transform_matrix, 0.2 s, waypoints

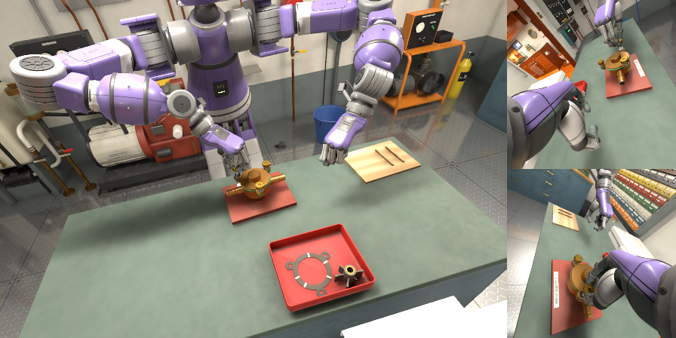R 384 -40 131, 0 0 -100, 58 82 0, 16, tips 15 32 124, 24 63 125, 6 62 125, -10 43 56. L 471 225 122, 0 0 -100, -42 91 0, 16, tips 17 -25 107, 17 -68 108, 6 -43 74, -10 -40 66. Base. Camera 952 -94 607, -74 14 -66, 28 95 -12
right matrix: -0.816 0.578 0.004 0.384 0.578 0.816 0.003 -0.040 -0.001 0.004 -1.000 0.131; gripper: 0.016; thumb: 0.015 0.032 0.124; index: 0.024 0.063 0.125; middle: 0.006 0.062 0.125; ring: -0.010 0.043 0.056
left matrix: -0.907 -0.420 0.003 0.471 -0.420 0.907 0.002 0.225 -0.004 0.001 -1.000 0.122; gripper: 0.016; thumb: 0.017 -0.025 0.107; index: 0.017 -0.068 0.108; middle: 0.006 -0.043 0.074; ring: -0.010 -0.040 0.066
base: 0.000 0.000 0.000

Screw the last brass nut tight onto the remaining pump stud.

right matrix: -0.816 0.578 -0.014 0.384 0.578 0.816 0.008 -0.042 0.016 -0.001 -1.000 0.129; gripper: 0.002; thumb: 0.016 0.045 0.120; index: 0.022 0.055 0.122; middle: 0.006 0.056 0.122
left matrix: -0.906 -0.424 0.004 0.471 -0.424 0.905 -0.005 0.225 -0.001 -0.006 -1.000 0.122; gripper: 0.015; thumb: 0.018 -0.025 0.107; index: 0.017 -0.067 0.108; ring: -0.010 -0.040 0.065
